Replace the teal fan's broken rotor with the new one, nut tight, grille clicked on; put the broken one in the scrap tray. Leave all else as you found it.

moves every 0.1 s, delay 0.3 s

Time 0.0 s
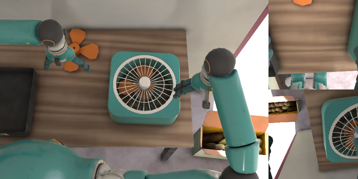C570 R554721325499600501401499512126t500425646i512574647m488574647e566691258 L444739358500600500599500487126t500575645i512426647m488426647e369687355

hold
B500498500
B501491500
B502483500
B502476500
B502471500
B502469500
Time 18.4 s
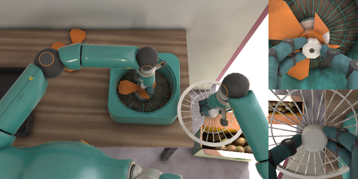C570 R570745319500600500400500502032t500476645i512523646m488525646e590696249 L513766351501600500550500413016t500517644i512483646m488484646e438705346

hold
L500505501499481500500
L500505501499464500500
L500505501500457500500
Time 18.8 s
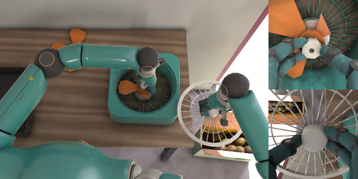C570 R570745319500600500400500502032t500476645i512523646m488525646e590696249 L513766351500600501559500419016t500516644i512483646m488484646e438704346

L500505501500456500500
L499504501500456500500
L499504501499456501500
L499504501499456501500
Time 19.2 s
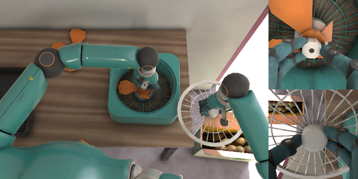C570 R570745319500600500400500502032t500476645i512523646m488525646e590696249 L513766352501600500590500456016t500516644i512483646m488484646e438704346

L499503501500456500500
L498503501500456500500
L498503501500457501500
L498503501500457501500
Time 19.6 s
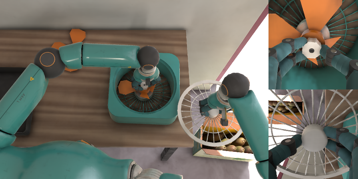C570 R570745319500600500400500502032t500476645i512523646m488525646e590696249 L513766352501600500596499526016t500516644i512483646m488484646e438703345

R500500500 L498502500500456500500
Rm500472488 L498502500500456500500
L498502500500457501500
L498501500500457501500
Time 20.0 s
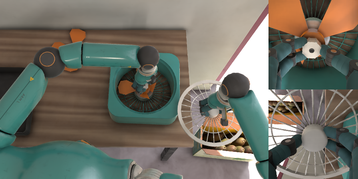C570 R570745319500600500400500502032t500476645i512523646m488525646e590696249 L513766352500600500568500573016t500516644i512483646m488484646e438702345

L498501500500456500500
L498501499500456500500
L498501499500456500500
L498500499500457501500
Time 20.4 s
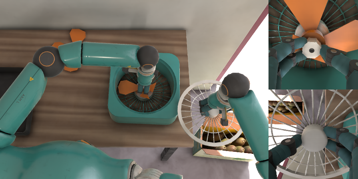C570 R570745319500600500400500502031t500476645i512523646m488525646e590696249 L513766352500600500511500599016t500516644i512483646m488484646e438700345

L498500499500457501500
L498500499500456500500
L498499498500456500500t500476488i500520492m500519492
L499499498500456500500t500492497i500507498m500507498e502490497
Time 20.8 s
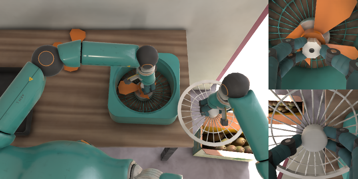C570 R570745319500600500400500502031t500476645i512523646m488525646e590696249 L512766353500600500450500587016t500516644i512483646m488484646e438698345

L499499498500460500500t500501500i500499500m500499500
L499499499500475500500t500502500i500498500m500498500
L499499499499491500500t500503500i500497500m500497500
Lt500503500i500496500m500497500
